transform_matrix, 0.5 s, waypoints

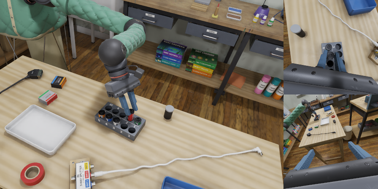R 781 -40 217, 12 87 -47, 99 -16 -5, 110. L 696 888 81, 29 43 -86, 83 -56 0, 24. Camera 1187 972 634, -72 -8 -69, -20 97 10
right matrix: 0.114 0.987 0.116 0.781 0.462 -0.156 0.873 -0.040 0.880 -0.046 -0.473 0.217; gripper: 0.110
left matrix: 0.481 0.827 0.291 0.696 0.709 -0.562 0.426 0.888 0.516 0.002 -0.857 0.081; gripper: 0.024

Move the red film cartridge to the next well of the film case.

right matrix: 0.113 0.987 0.116 0.781 0.461 -0.156 0.874 -0.040 0.880 -0.045 -0.473 0.217
left matrix: 0.481 0.827 0.291 0.697 0.709 -0.562 0.426 0.888 0.516 0.002 -0.857 0.072; gripper: 0.016
